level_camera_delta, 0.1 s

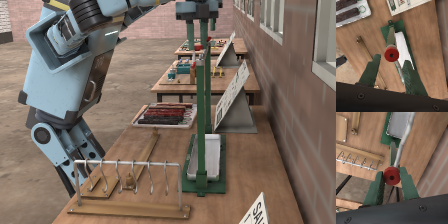R 80 124 1060, 0 100 0, 93 0 36, 27. L 154 106 1497, 0 100 1, 74 1 -67, 40. Base. Camera 576, -1 29 96, 100 4 0

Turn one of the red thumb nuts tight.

R501501497500500500473 L500505500 B500500500
